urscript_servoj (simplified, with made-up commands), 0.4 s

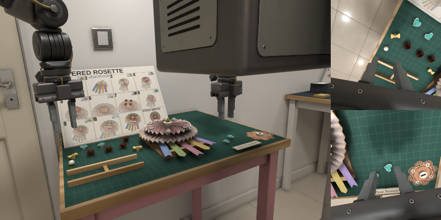R joints 97 26 -120 127 -64 -11 -2, 395 -193 83, 1 0 -100, 15 -99 0, 38. L joints 102 46 -119 118 -69 -2 -4, 449 323 122, 0 0 -100, 28 -96 0, 34. Torso joints 762. Base. Camera -167 301 279, 89 -41 -22, -43 -90 -5
right: servoj([1.6888, 0.4509, -2.1014, 2.2121, -1.1148, -0.1959, -0.0283])
right: rq_move(167)
left: servoj([1.7887, 0.8103, -2.0720, 2.0631, -1.1996, -0.0298, -0.0738])
left: rq_move(176)
set_torso([0.762])
set_base([0.000, 0.000, 0.0000])

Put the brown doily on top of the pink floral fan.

right: servoj([1.6545, 0.7302, -2.1987, 2.3289, -1.0894, -0.3318, -0.4072])
left: servoj([1.7915, 0.8113, -2.0714, 2.0638, -1.2014, -0.0273, -0.0741])
set_torso([0.761])
set_base([0.000, 0.000, -0.0001])
